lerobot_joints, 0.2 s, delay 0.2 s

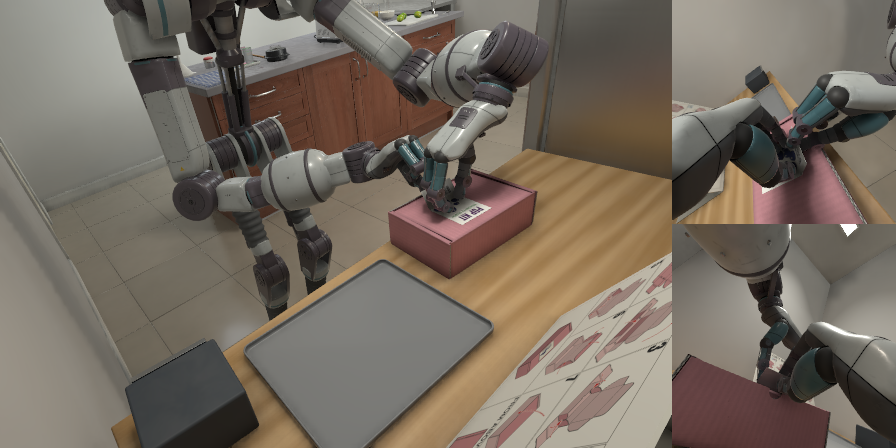R joints 20 8 -41 102 90 57 -89, 683 -2 979, 91 -19 -36, 33 -19 93, 0, tips 21 50 152, 24 71 155, 9 55 79. L joints 60 16 -37 78 72 -90 -56, 723 -4 974, 0 0 -100, 9 100 0, 28, tips 22 -34 153, 30 -82 155, 6 -82 154. Torso joints 546. Base. Camera 1120 -558 1363, -68 49 -54, 65 75 -14
{"right_j1.pos": 19.5, "right_j2.pos": 7.6, "right_j3.pos": -41.1, "right_j4.pos": 101.9, "right_j5.pos": 90.4, "right_j6.pos": 57.1, "right_j7.pos": -88.7, "right_grip.pos": 0, "right_thumb_x.pos": 21.3, "right_thumb_y.pos": 49.7, "right_thumb_z.pos": 152.1, "right_index_x.pos": 24.3, "right_index_y.pos": 71.0, "right_index_z.pos": 155.3, "right_middle_x.pos": 8.6, "right_middle_y.pos": 55.4, "right_middle_z.pos": 78.7, "left_j1.pos": 60.1, "left_j2.pos": 16.2, "left_j3.pos": -37.3, "left_j4.pos": 78.5, "left_j5.pos": 72.0, "left_j6.pos": -90.3, "left_j7.pos": -55.7, "left_grip.pos": 23, "left_thumb_x.pos": 22.5, "left_thumb_y.pos": -33.9, "left_thumb_z.pos": 153.1, "left_index_x.pos": 29.8, "left_index_y.pos": -82.3, "left_index_z.pos": 154.7, "left_middle_x.pos": 5.5, "left_middle_y.pos": -81.8, "left_middle_z.pos": 154.2, "t1.pos": 546.2, "forward.pos": 0.0, "left.pos": 0.0, "turn_left.pos": 0.0}

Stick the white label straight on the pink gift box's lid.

{"right_j1.pos": 20.9, "right_j2.pos": 8.9, "right_j3.pos": -42.7, "right_j4.pos": 101.8, "right_j5.pos": 91.0, "right_j6.pos": 58.7, "right_j7.pos": -88.2, "right_grip.pos": 6, "right_thumb_x.pos": 20.8, "right_thumb_y.pos": 35.7, "right_thumb_z.pos": 153.7, "right_index_x.pos": 24.1, "right_index_y.pos": 73.6, "right_index_z.pos": 155.2, "right_middle_x.pos": 8.6, "right_middle_y.pos": 54.4, "right_middle_z.pos": 88.0, "left_j1.pos": 60.0, "left_j2.pos": 16.2, "left_j3.pos": -37.1, "left_j4.pos": 78.3, "left_j5.pos": 72.1, "left_j6.pos": -90.1, "left_j7.pos": -56.1, "left_grip.pos": 27, "left_thumb_x.pos": 21.7, "left_thumb_y.pos": -30.0, "left_thumb_z.pos": 154.0, "left_index_x.pos": 29.8, "left_index_y.pos": -82.7, "left_index_z.pos": 154.8, "left_middle_x.pos": 5.5, "left_middle_y.pos": -82.0, "left_middle_z.pos": 154.2, "t1.pos": 544.8, "forward.pos": 0.0, "left.pos": 0.1, "turn_left.pos": 0.0}
